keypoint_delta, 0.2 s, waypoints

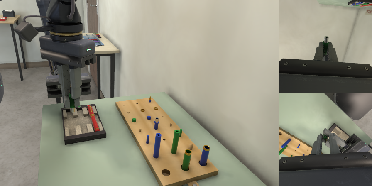R -145 214 440, 0 100 0, -90 0 43, 18. L -144 239 437, 35 0 -94, 94 0 35, 10. Base. Camera 374, 3 43 90, 100 -6 0

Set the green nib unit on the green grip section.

R500500500504500498495500502 L500500500491500496510500503 B500500500
